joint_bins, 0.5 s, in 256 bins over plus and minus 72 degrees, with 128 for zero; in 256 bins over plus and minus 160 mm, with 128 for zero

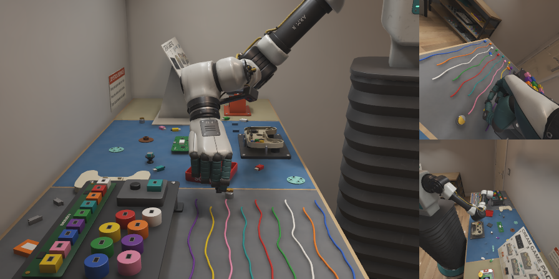R joints 0 43 105 59 -63 -24, 442 -362 43, 4 3 -100, 85 53 4, 0, tips 17 36 106, 19 55 108, 7 44 70, -10 41 63, -21 40 57. Torso joints 392. Base. Camera 1094 -125 372, -88 -35 -31, -37 93 0

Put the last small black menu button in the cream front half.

128 129 129 129 128 130 0 128 128 128 128 128 128 128 128 128 128 128 128 128 128 128 128 128 128 128
